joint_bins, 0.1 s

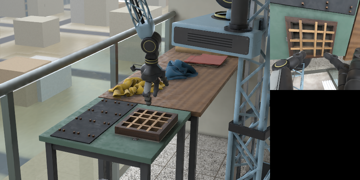R joints -14 65 -18 130 -21 -19 100, 487 -83 163, 9 -16 -98, 26 -95 18, 58, tips 0 -41 176, 30 124 158, 0 40 178, -30 124 158. Torso joints 865. Camera -656 1460 856, 59 -74 -32, -78 -63 0

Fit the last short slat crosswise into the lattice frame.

127 124 127 132 128 128 128 133 128 125 128 128 128 128 128 131 128 128 128 128 129
